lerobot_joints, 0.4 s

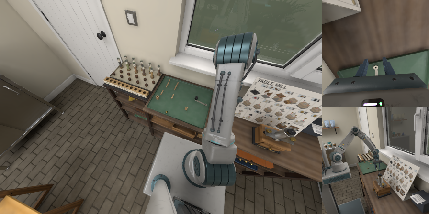R joints -19 45 -35 113 45 37 57, 524 -65 67, 0 1 -100, -97 22 0, 42. Torso joints 540. Base. Camera -14 174 755, 47 18 -87, 35 -94 0
{"j1.pos": -19.1, "j2.pos": 45.1, "j3.pos": -35.2, "j4.pos": 112.5, "j5.pos": 44.7, "j6.pos": 36.9, "j7.pos": 57.2, "grip.pos": 38, "t1.pos": 540.1, "forward.pos": 0.0, "left.pos": 0.0, "turn_left.pos": 0.0}

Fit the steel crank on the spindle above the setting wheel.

{"j1.pos": -22.0, "j2.pos": 46.9, "j3.pos": -34.6, "j4.pos": 111.2, "j5.pos": 45.4, "j6.pos": 36.2, "j7.pos": 61.0, "grip.pos": 38, "t1.pos": 540.1, "forward.pos": 0.0, "left.pos": -0.1, "turn_left.pos": 0.0}
